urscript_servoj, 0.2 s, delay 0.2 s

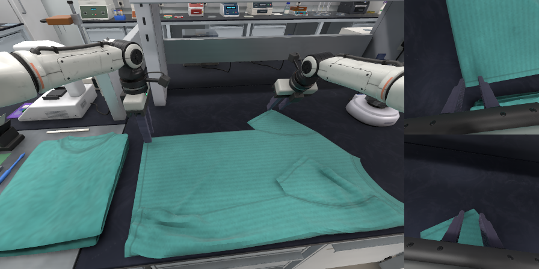R joints 95 29 -112 41 103 -50 10, 763 -339 889, 53 2 -85, 4 -100 0, 39. L joints 100 15 -109 51 108 -83 -55, 611 155 888, 0 0 -100, -100 -4 0, 36. Torso joints 304. Base. Head -3 41. Camera 154 -4 1281, 75 -4 -66, -5 -100 0
servoj([1.6640, 0.5051, -1.9501, 0.7104, 1.7909, -0.8640, 0.1676]) # right
rq_move(176) # right
servoj([1.7438, 0.2624, -1.9062, 0.8848, 1.8904, -1.4571, -0.9561]) # left
rq_move(184) # left
set_torso([0.304])
set_base([0.000, 0.000, 0.0000])
set_head([-0.0493, 0.7192])

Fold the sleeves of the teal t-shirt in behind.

servoj([1.6470, 0.5027, -1.9480, 0.7093, 1.7842, -0.8493, 0.1729]) # right
servoj([1.7278, 0.2699, -1.9072, 0.8989, 1.8796, -1.4395, -0.9491]) # left
set_base([0.000, 0.000, 0.0002])
set_head([-0.0481, 0.7177])
